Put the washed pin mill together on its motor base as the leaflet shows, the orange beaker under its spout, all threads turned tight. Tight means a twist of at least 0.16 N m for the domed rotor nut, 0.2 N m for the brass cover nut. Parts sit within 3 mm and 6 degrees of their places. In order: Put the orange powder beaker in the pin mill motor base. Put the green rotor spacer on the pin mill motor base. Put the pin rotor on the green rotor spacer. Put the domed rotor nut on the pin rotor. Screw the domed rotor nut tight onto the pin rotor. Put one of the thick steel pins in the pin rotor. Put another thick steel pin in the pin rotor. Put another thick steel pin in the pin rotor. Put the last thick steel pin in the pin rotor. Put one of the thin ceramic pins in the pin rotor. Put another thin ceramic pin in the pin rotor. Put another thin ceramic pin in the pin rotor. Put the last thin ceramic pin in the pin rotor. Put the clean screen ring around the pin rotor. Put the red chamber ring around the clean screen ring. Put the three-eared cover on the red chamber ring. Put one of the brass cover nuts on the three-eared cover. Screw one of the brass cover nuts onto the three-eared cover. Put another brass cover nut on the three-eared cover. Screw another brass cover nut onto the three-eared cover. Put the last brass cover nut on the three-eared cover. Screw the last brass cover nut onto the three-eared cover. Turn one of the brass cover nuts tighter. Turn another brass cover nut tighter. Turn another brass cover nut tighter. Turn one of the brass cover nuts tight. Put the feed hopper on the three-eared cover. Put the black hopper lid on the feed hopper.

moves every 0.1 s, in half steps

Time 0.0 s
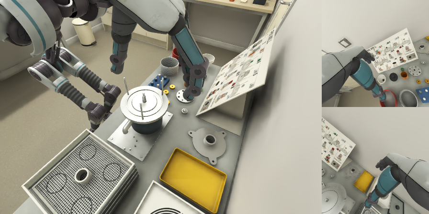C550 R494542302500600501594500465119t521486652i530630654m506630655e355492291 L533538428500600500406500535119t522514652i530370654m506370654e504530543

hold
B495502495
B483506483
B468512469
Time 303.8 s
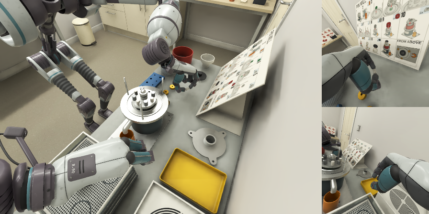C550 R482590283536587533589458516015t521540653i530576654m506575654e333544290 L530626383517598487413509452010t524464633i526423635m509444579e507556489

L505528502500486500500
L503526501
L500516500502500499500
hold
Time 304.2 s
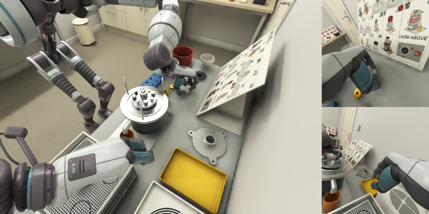C550 R482590283536587533589458516015t521540653i530576654m506575654e333544290 L531631383518598488415509448010t524464633i526423635m509444579e507559487

hold
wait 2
L500502500
L500504500
L500506500
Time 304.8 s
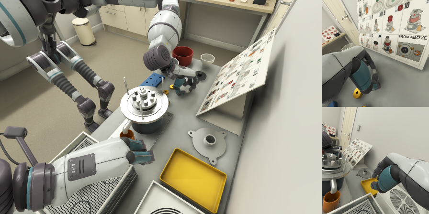C550 R481590283536587533589458516015t521540653i530576654m506575654e333544290 L531631383518598489415509448010t524464633i526423635m509444579e507560486

L500506500
L500508500
L500508500
L500508500
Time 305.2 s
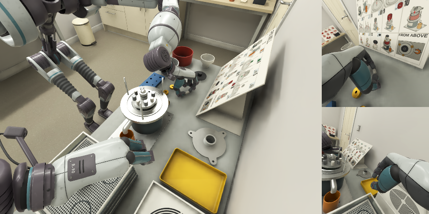C550 R481590283536587533589458516015t521540653i530576654m506575654e333544290 L531632383518598489415509448010t524464633i526423635m509444579e507561486

L500500500
hold
hold
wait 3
L500500500500502500500t500496498i501505498
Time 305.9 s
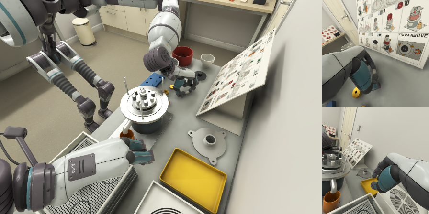C550 R481590283536587533589458516015t521540653i530576654m506575654e333544290 L531632383518598489415509448010t525464633i526423635m509444579e507561486

L500500500500504500500t500499499i500502499
L500500500500502500500t500501500i500499500
L500500500500498500500
Lt500501500i500499500
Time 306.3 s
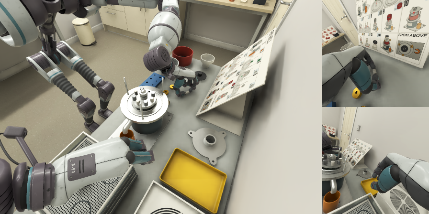C550 R481590283536587533589458516015t521540653i530576654m506575654e333544290 L531632383518598488414509449011t524465633i526422635m509444579e507561487

L500502500500502500500t500502500i500499500
Lt500503500i499497500
L500500500t500506500i499493500m500501503
Lt500504500m500500507
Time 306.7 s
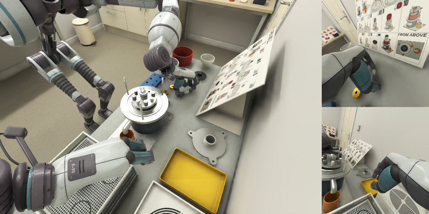C550 R481590283536587533589458516015t521540653i530576654m506575654e333544290 L531633383517598488414509450017t524469633i526418635m509445580e507561487

Lt500501500m500500507
Li500498500m500500508
Li500499500m500501506
Lm500501505
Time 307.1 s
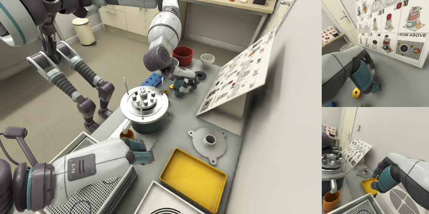C550 R481590283536587533589458516015t521540653i530576654m506575654e333544290 L531632383517598488414509450020t524470633i525414635m509445589e507561487

L498492501
L496478502
L495468504498504501500t500496500i500504500
L497464508498510501500t500495500i501505500
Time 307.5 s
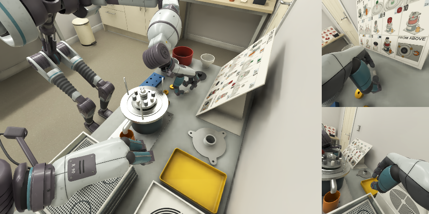C550 R482590283536587533589458516015t521540653i530576654m506575654e333544290 L530629383517598488413509451018t524469633i525415635m509446592e507559488

L499468509498520501500e504476540
L503478507496530500500i500502500e503476549
L505488507494536501500t500502500
L507492506494538501500t500501499i500502499m500500499
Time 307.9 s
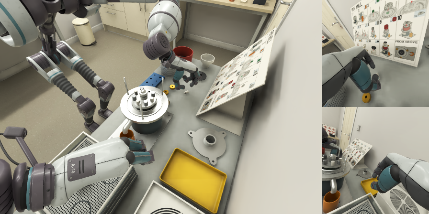C550 R481590283536587533589458516015t521540653i530576654m506575654e333544290 L530624384514597482406508468013t524466633i526419635m509446592e508555498

L509490507494538501500t500501500i500501500m500500501
L509492507494538502500e498494566
L509492507494538502500t500498500i500502500m500500499e496492562
L510492504493538503500t500499500i500499500m500499500e494496563
